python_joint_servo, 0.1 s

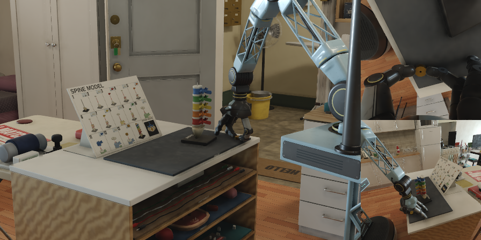R joints 0 38 -10 112 13 30 -13, 672 -90 16, 3 0 -100, 99 -11 3, 21, tips 0 -24 158, 30 111 167, 0 21 160, -30 111 167. Torso joints 477. Base. Camera -864 1511 638, 75 -62 -24, -64 -77 0
arm.servo_j([0.008, 0.660, -0.174, 1.952, 0.220, 0.518, -0.224])
arm.gripper.move(0.021)
arm.move_thumb(0.000, -0.024, 0.158)
arm.move_index(0.030, 0.111, 0.167)
arm.move_middle(0.000, 0.021, 0.160)
arm.move_ring(-0.030, 0.111, 0.167)
torso.move(0.477)
base.move(0.000, 0.000, 0.000)

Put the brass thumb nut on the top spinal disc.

arm.servo_j([0.002, 0.625, -0.183, 1.970, 0.212, 0.528, -0.268])
arm.gripper.move(0.007)
arm.move_thumb(0.000, -0.020, 0.156)
arm.move_index(0.030, 0.103, 0.172)
arm.move_middle(0.000, 0.013, 0.157)
arm.move_ring(-0.030, 0.103, 0.172)
